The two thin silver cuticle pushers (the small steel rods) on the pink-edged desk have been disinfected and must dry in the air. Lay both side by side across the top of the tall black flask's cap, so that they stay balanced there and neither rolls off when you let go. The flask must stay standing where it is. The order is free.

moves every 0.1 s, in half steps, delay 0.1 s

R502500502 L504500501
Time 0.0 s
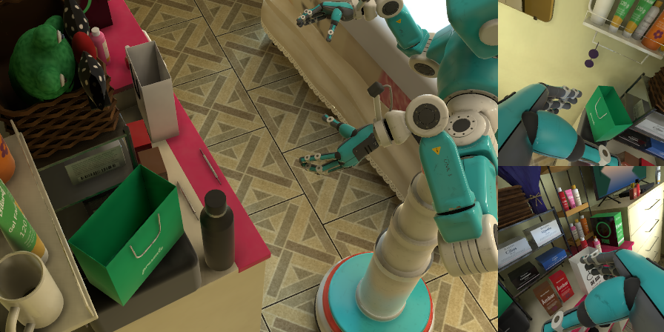C557 R539731485438534429425499566064t510492581i514569582m503570583r492570580l481569568e610759494 L529686382423539551544475586063t510508581i514431582m503430583r492430580l481431568e586701346

Lm500501500
Li499500500m500513499r500507501l500501501
R504498501 Lt500500499i497500499m500529490r500528496l501516505
Li496500498m501537475r501542478l504536497
Lt500500498i497500498m501528471r502535465l505541479
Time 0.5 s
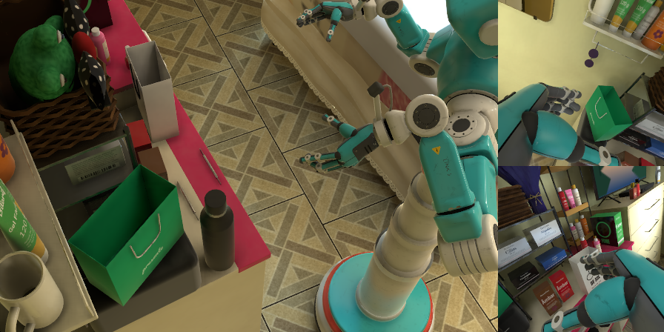C557 R539731485438534429425499566064t510492581i514569582m503570583r492570580l481569568e610759494 L529686382423539551544475586052t510507581i511432582m503458574r492456576l483447572e586701346

Lr501517470l504528470
Lr500504484l501508475
Lm500501495r500500496l500500488
Lm501500496
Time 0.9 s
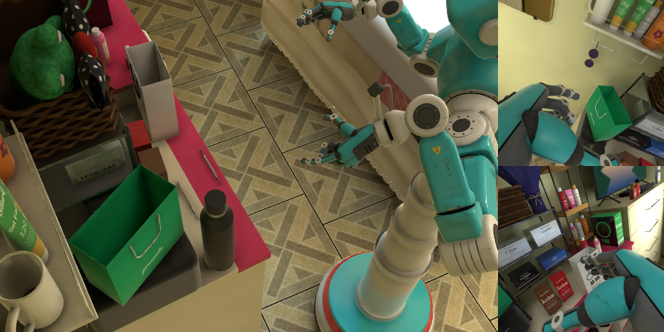C557 R539731485438534429425499566064t510492581i514569582m503570583r492570580l481569568e610759494 L529686382423539551544475586046t510507579i510431580m504471552r493474546l486474542e586701346

R502502502 Lr500500498l500500498
R502508502e503504510 L504506500e498508500
R504514500e506508517 L502514500e498516500
R504522500e507516521 L502524502e498524500
